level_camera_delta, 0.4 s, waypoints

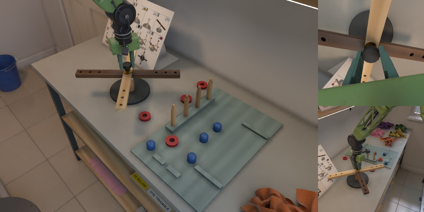R -145 642 906, 0 100 0, -92 0 -40, 37. Base. Camera 773, -1 69 72, 100 2 0

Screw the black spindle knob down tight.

R500500500500576500495 B500500500
